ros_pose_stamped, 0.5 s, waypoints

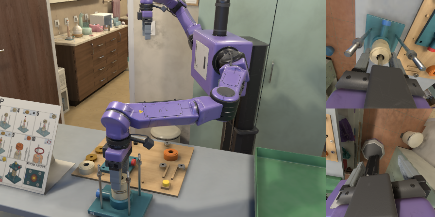R 360 -224 399, 0 0 -100, 0 -100 0, 94. L 538 562 108, 0 0 -100, -40 -92 -1, 57. Base. Camera 552 1303 676, -17 -90 -41, -98 18 3
right_pose: {position: {x: 0.3600, y: -0.2244, z: 0.3989}, orientation: {x: -1.000, y: 0.000, z: 0.000, w: 0.000}}
right_gripper: {position: 0.0940}
left_pose: {position: {x: 0.5384, y: 0.5621, z: 0.1076}, orientation: {x: -0.979, y: 0.202, z: -0.001, w: 0.002}}
left_gripper: {position: 0.0567}
base: {forward: 0.0000, left: 0.0000, turn_left: 0.000}

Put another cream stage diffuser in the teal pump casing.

right_pose: {position: {x: 0.3599, y: -0.2247, z: 0.3988}, orientation: {x: -1.000, y: 0.000, z: 0.000, w: 0.000}}
left_pose: {position: {x: 0.5383, y: 0.5626, z: 0.0982}, orientation: {x: -0.979, y: 0.202, z: -0.001, w: 0.003}}
left_gripper: {position: 0.0507}
